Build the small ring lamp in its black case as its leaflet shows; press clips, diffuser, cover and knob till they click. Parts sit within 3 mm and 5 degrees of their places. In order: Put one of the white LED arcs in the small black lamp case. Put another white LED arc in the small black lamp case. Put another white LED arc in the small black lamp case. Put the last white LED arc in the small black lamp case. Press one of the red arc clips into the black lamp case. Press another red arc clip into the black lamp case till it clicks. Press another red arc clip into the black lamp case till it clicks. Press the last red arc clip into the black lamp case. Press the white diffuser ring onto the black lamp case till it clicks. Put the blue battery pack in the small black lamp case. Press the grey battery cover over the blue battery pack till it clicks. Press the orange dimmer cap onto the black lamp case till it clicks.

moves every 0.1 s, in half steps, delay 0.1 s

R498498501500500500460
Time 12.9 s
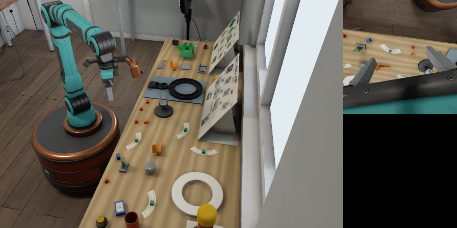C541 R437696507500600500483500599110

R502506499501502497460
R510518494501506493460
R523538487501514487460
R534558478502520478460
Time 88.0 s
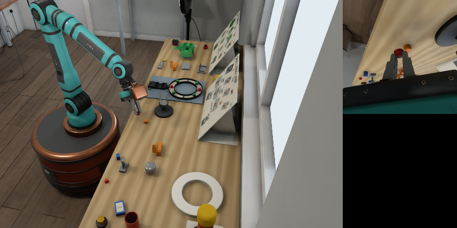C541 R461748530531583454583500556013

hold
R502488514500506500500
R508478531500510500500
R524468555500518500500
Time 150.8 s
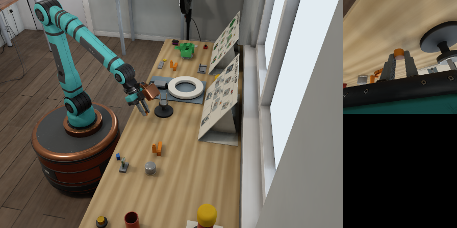C541 R472748530544584469557501582020

hold
hold
hold
R499488518500498500500
R499478539500494500500
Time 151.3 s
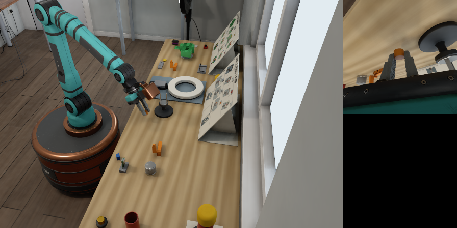C541 R472748531544584470557500583020

R501472573498488501500
R503470602499484498500
R504476623500482500500
R505482634502480499500
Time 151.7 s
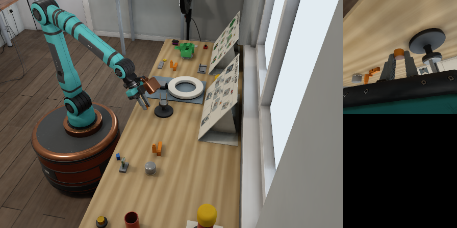C541 R472744540546584472552501585020

R506488638502478499500
R504492639502478499500
R505496640502478499500
R503500641502478499500
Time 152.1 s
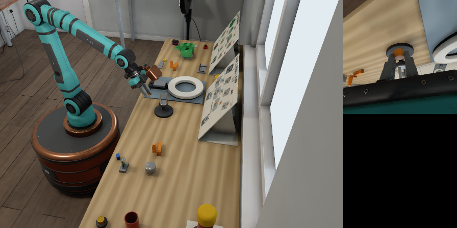C541 R474742563549584477542501591020

R505500640502478499500
R505502640502476499500
R505508636502478499500
R503514626502480499500
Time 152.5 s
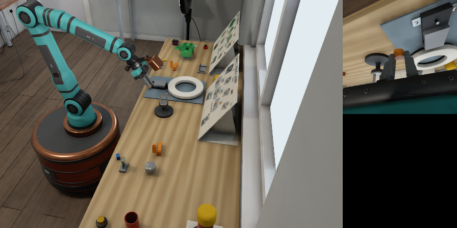C541 R474742586551584483530501595020

R502524596502484499500
R502530564503488501500
R500524532503492501500
hold
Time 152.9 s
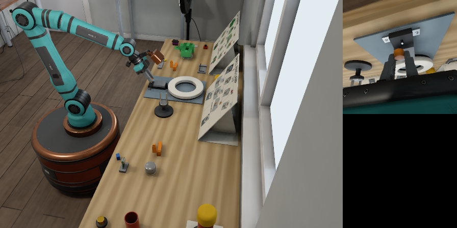C541 R475745603553584488521501598020

hold
hold
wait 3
R500500500
hold
